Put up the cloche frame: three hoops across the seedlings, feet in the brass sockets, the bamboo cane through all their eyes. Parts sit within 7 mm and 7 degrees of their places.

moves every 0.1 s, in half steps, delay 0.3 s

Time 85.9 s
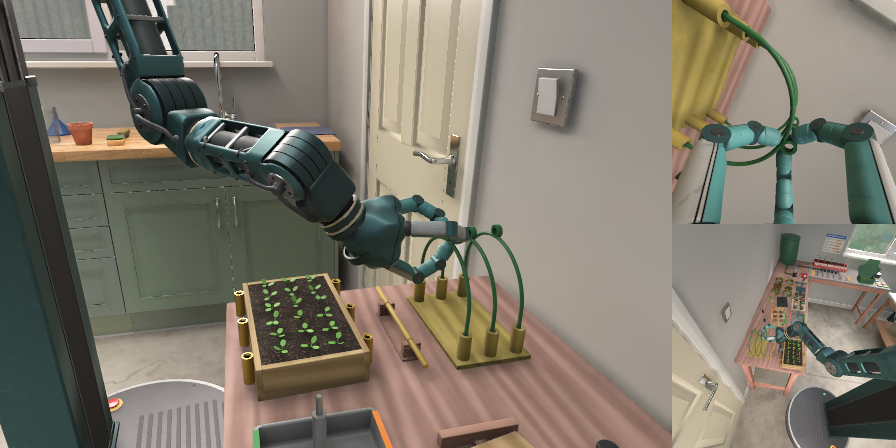C520 R544558385596519522519402504017t500487636i516509636m484509636e442518414

Rt500506494i489494492m511494492
Rt500508494i488493492m512493492
Ri489494493
Rt500505496
Rt500505497
Rm510494493
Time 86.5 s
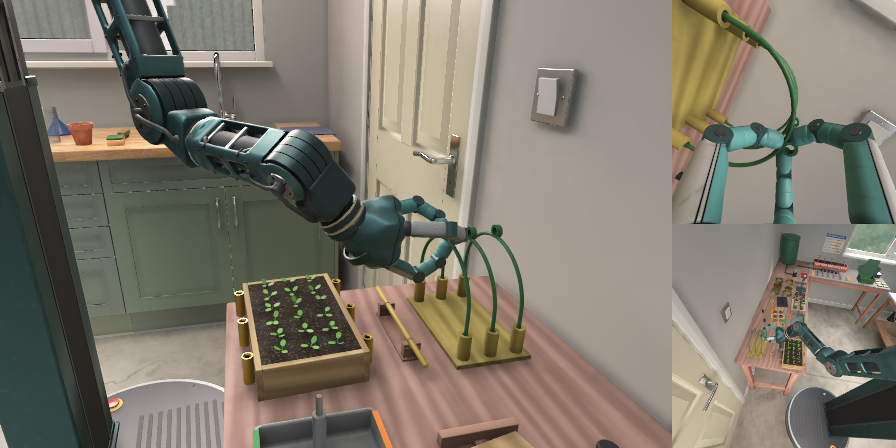C520 R544558385596519522519402504011t500491634i514508635m486508635e442518414

R500490500
R500476500
R498462501
R498452501
R500454500
R500464500
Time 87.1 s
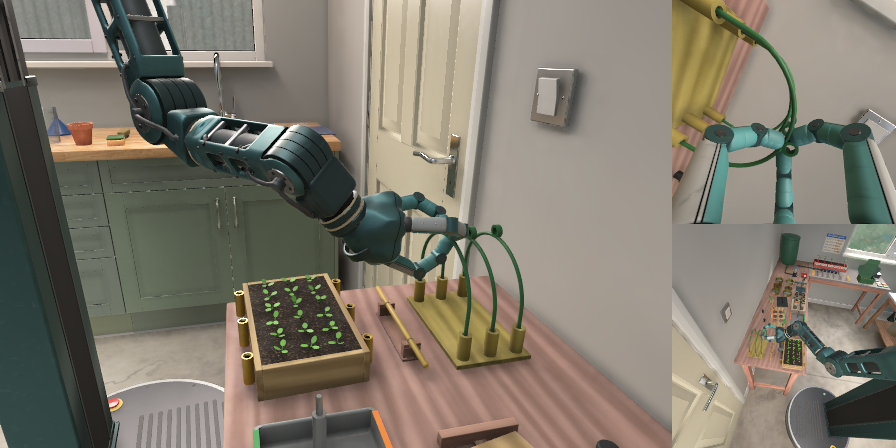C520 R544556385596519522519402504011t500491635i514508635m486508635e441518414

R501476502
R500486500
R500494500
hold
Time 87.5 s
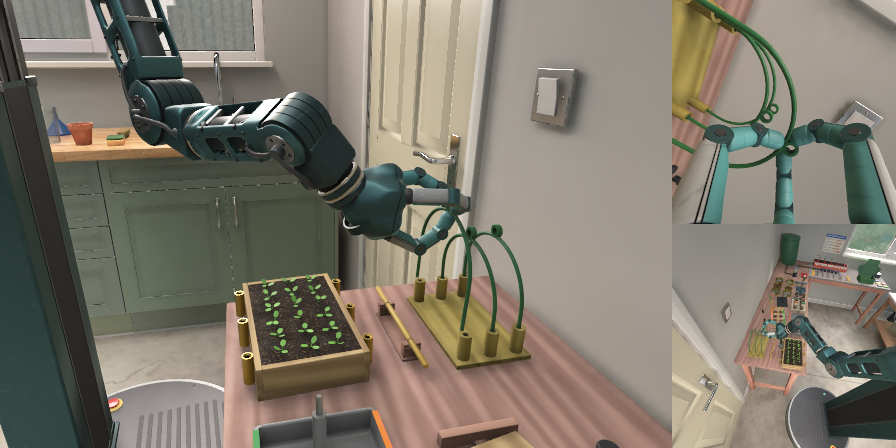C520 R544547385595520522519402505011t500491635i514508635m486508635e441519415

hold
hold
R484494493500506500500
R467490487500514500500
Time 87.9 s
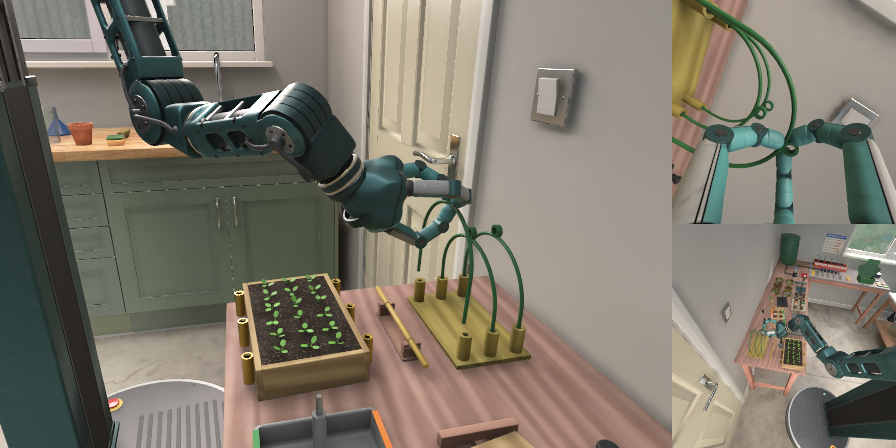C520 R544545385595520522519402504011t500491635i514508635m486508635e441519415

R451488480500522500500
R441484476500528500500t500504497i489495492m511495493
R433482471499532498500
R432484469499536498500
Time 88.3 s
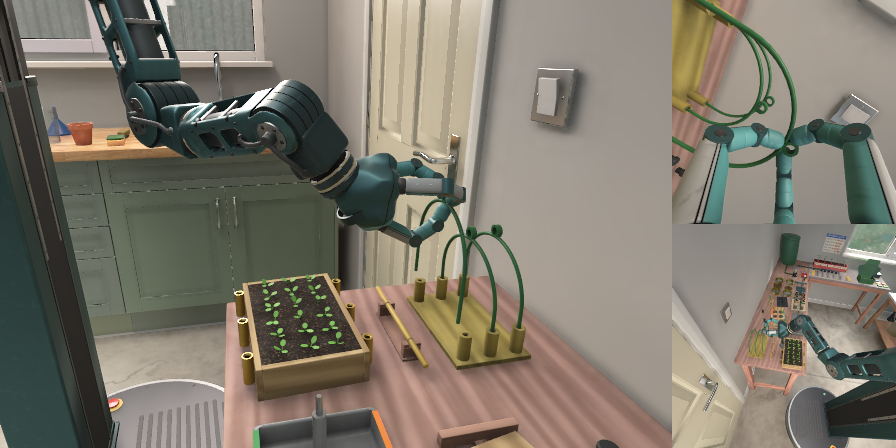C520 R541544384596520518519402504011t500491635i514508635m486508635e438520417

R434486468500538500500
R437488471500538500500
R440490474499538498500
R445492474499538498500
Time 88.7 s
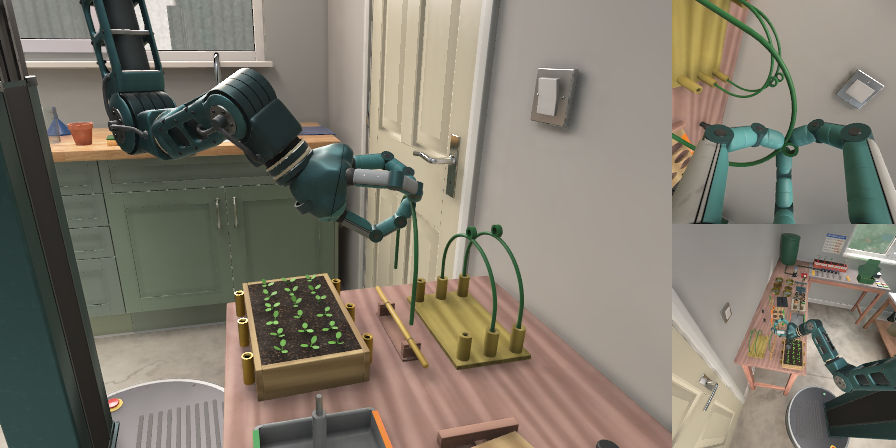C520 R527541377598519496519402500011t500491635i514508635m486508635e427524424

R449494475499538498500i489495493m511495493
R454496475500538500500i489495493m511495493
R459500477500536500500i489495493m511495493
R462502480500536500500i489495493m511495493
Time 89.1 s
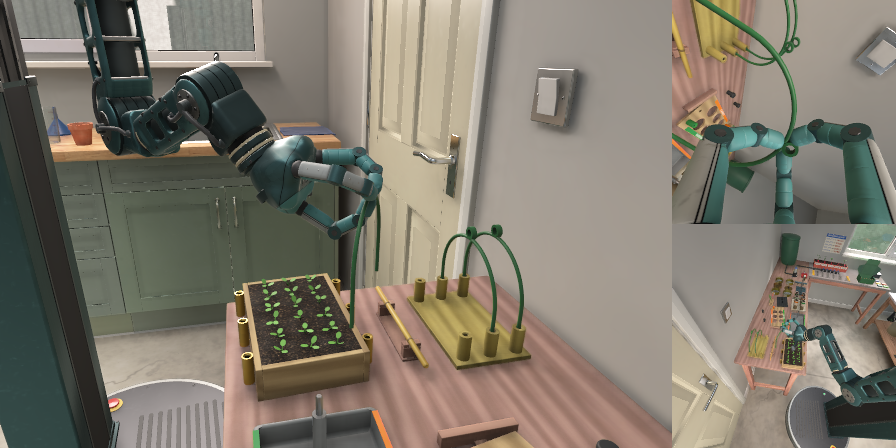C520 R514538371593519469518402494011t500491635i514508635m486508635e418526432

R467504483499538498500i489495493m511495493
R469506482499538498500i489495493m511495493
R474506482500538500500i489495493m511495493
R477510485500538500500i489495493m511495493
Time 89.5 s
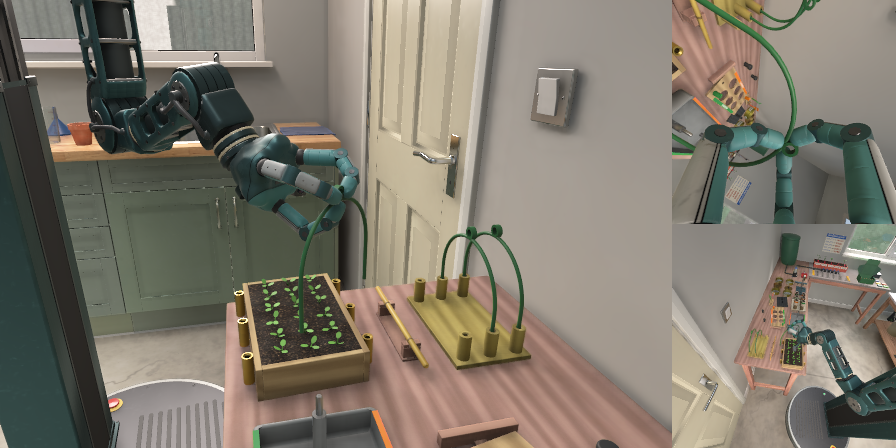C520 R505538365582519446516402490011t500491635i514508635m486508635e413526437

R482512488500538500500i489495493m511495493
R487516488500538500500i489495493m511495493
R491516488500538500500i489495493m511495493
R494518490499536498500i489495493m511495493
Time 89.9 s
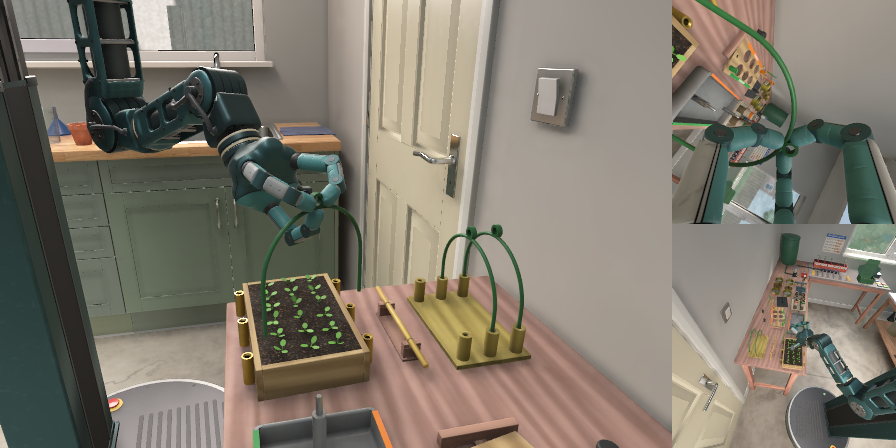C520 R499540361564518426512402486011t500491635i514508635m486508635e411526439

R497516493499532498500i489495493m512495493
R499516496500528500500i489495493m512495493
R501512497500520500500t500504498i489495493m512495493
R501508497500514500500i489495493m512495492
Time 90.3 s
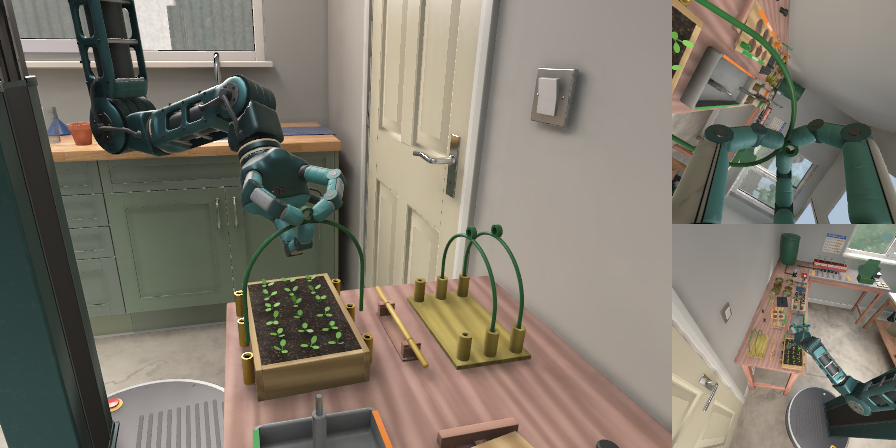C520 R496543358542517411508402484011t500491635i514508635m486508635e415526436

R500504500502508499500i489496493m512495492
R500502500502504499500t500504497i489496493m512495492
Ri489496493m512495492
Ri489496493m512495492
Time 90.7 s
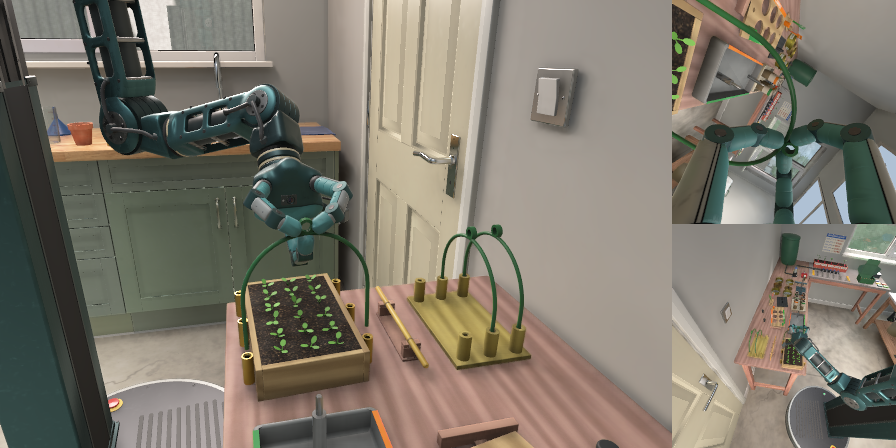C520 R496546357528517406505401484011t500491635i514508635m486508635e420526435

Ri489496493m512495492
R500500500i489496493m512495492
R500502500i489496493m512496492
R502508499501502502500i489496493m512496492
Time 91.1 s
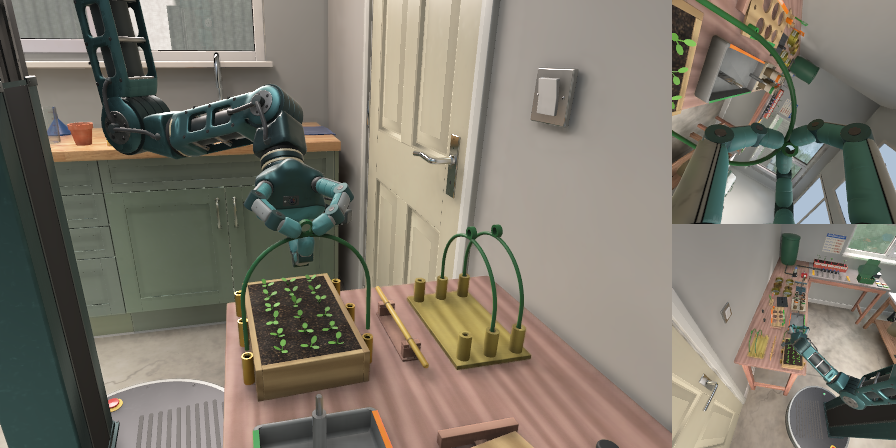C520 R496546357526518405504402483011t500491635i514508635m486508635e421526434

R502512499503504501500i489496493m512496492
R502514499i489496493m512496492
R502516499i489496493m512496492
R500512500i489496493m512496492
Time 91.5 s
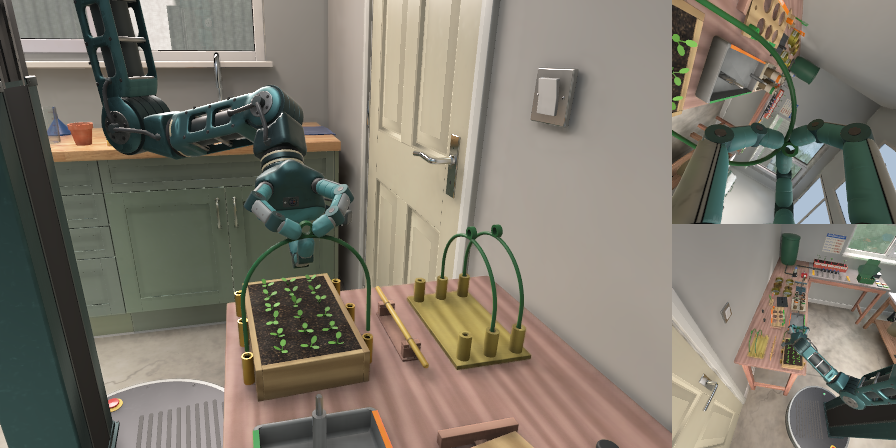C520 R496547357526518405505402483011t500491635i514508635m486508635e421526434

R500508500i489496493m512496492
R500506500i488496493m512496492
R500504500i488496493m512496492
Ri488496493m512496492
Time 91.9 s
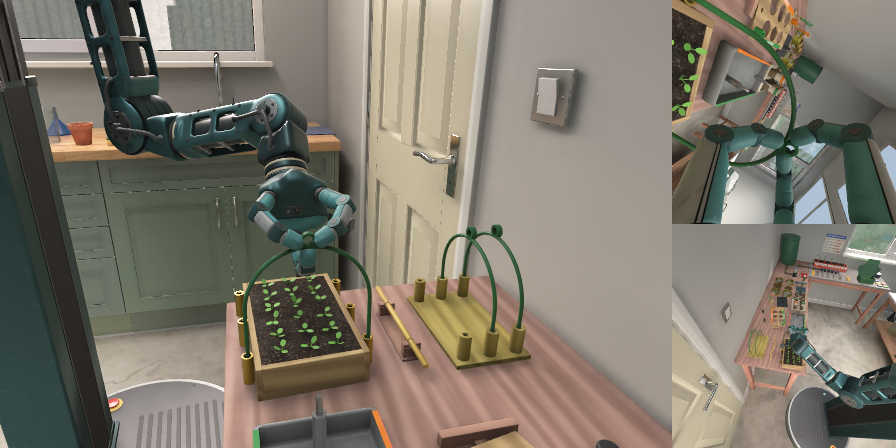C520 R496550357525519405505402482011t500491635i514508635m486508635e422526434

R500500500501500502500i488496493m512496492
Ri488496493m512496492
R500500500i488496493m512496492
R498502501i488496493m512496492
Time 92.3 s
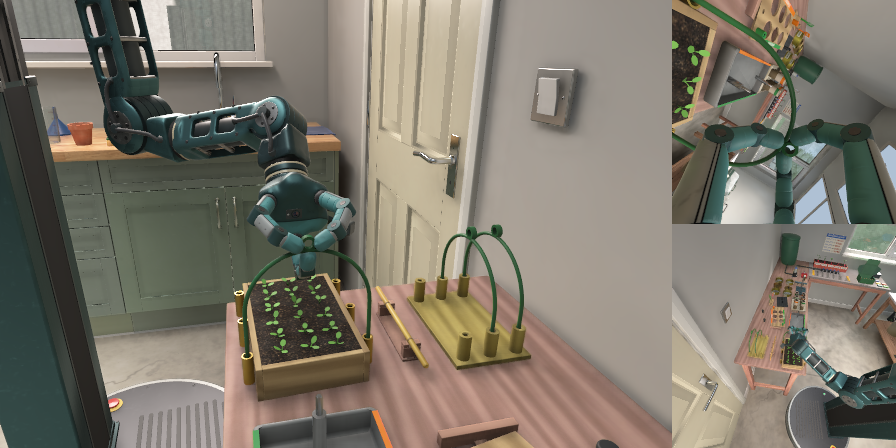C520 R496551357525519405505402482011t500491635i514508635m486508635e422526434

R497512499499500498500i488496493m512496492
R496522500500498496500i488496493m512496492
R496526500i488496493m512496492
R497522499i488496493m512496492
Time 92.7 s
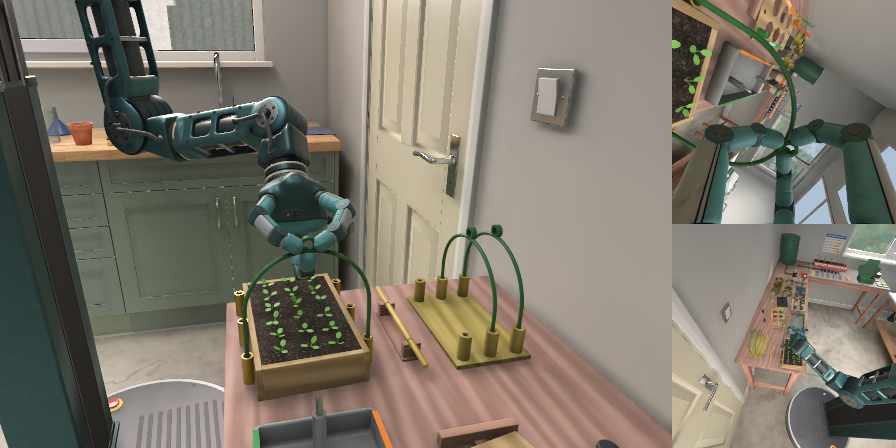C520 R496551357525519405505402482011t500491635i514508635m486508635e422526434

R502516499i488496493m512496492
R502510499i488496493m512496492
Ri488496493m512496493
Ri488496493m512496493
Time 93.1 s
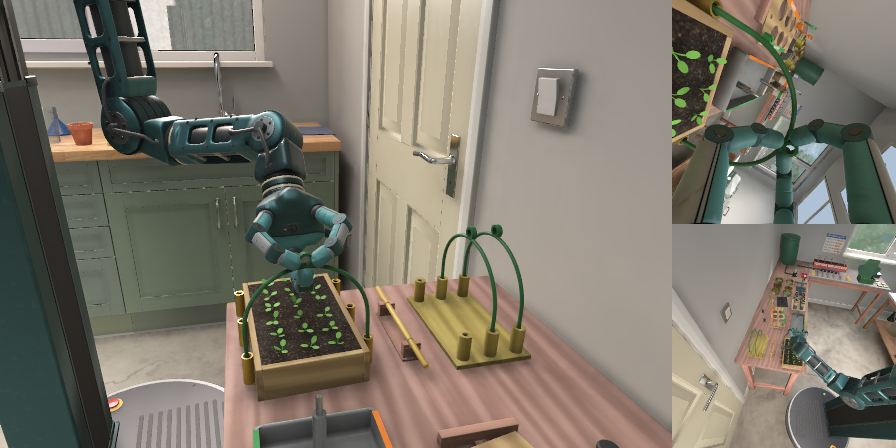C520 R495556357526519405504402481011t500491635i514508635m486508635e420526434

R498502501i488496493m512496493
Ri488496493m512496493
Rt500503499i491497495m509497495
Rt500501499i497499498m503499498
Rt500499500i501500500m499500500
Rt500498500
Rt500498500i501501500m499501500
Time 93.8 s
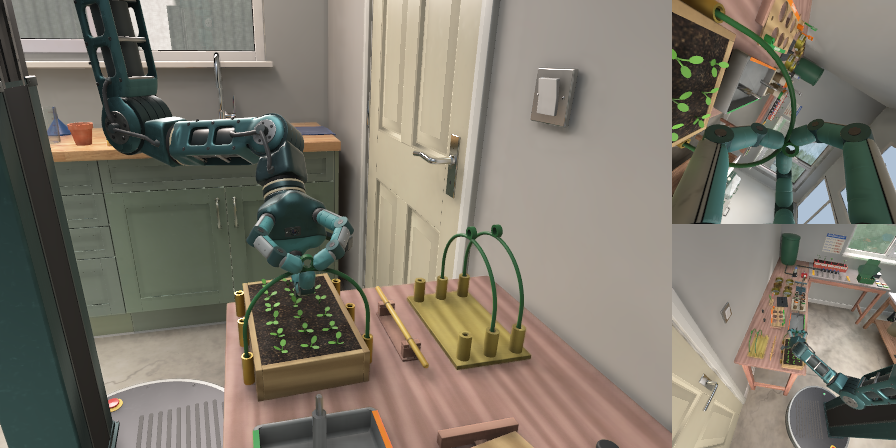C520 R496556357526519405503402482011t500491635i514508635m486508635e421526434

Rt500497500m498501500
Rt500493500i504502500m495503500
Rt500489501i508504500m492505500
Rt500490501i508505500
Ri504502501m497502501
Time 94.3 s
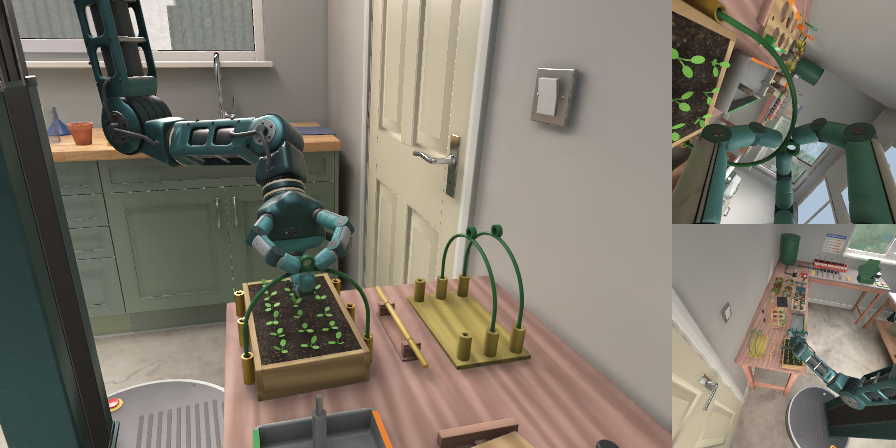C520 R495557357526519405504402481016t500488635i517510636m484509636e421526434

R500498504i499499501m501499501
R499494524498496501500
R500492545498490501500
R511494549499478498500
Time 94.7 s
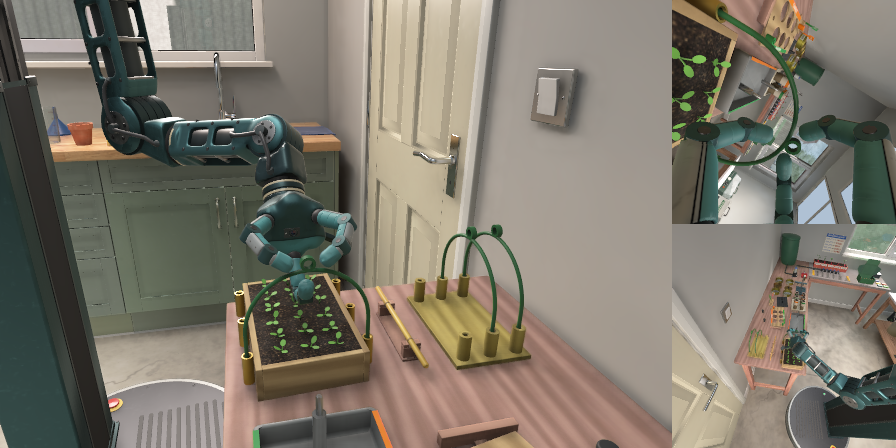C520 R495557357526519405504402481035t500477636i524514636m477513636e421526434

R525496542499468498500
R535498529499462498500
R542498520497460499500
R543502515498460501500
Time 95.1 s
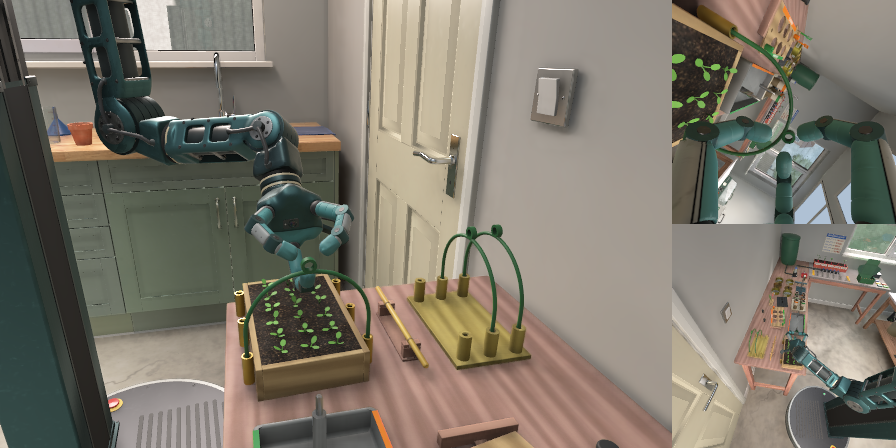C520 R496556364533518407505402482032t500476636i522512637m479512636e416526436

R543500515500460500500
R541500516499460498500
R541500516499460498500
R543502515499460498500
